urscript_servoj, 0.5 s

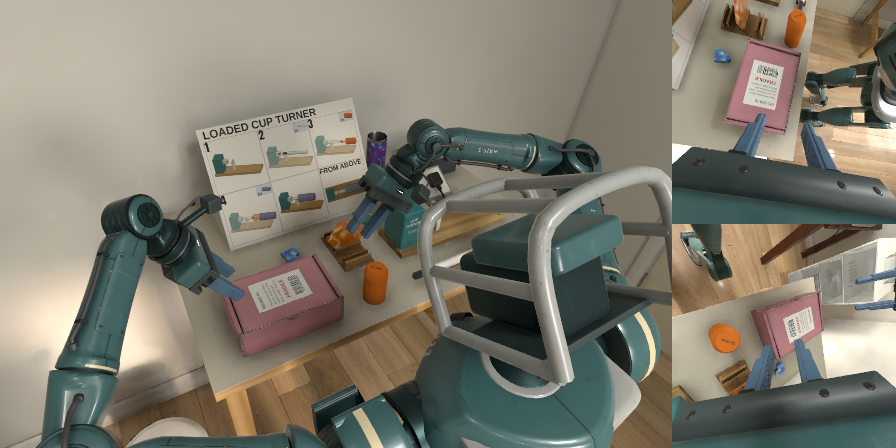R joints 118 33 -87 101 -52 66 -108, 404 19 210, 3 61 -79, 2 79 61, 30. L joints 130 69 -103 97 136 -95 -54, 395 279 197, -2 -53 -85, -100 1 1, 50. Torso joints 247. Base. Camera -144 355 756, 68 -35 -64, -46 -89 0
servoj([2.0608, 0.5691, -1.5270, 1.7551, -0.9126, 1.1519, -1.8860]) # right
rq_move(185) # right
servoj([2.2768, 1.2023, -1.8006, 1.6969, 2.3716, -1.6607, -0.9343]) # left
rq_move(139) # left
set_torso([0.247])
set_base([0.000, 0.000, 0.0000])

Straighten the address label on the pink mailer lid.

halt
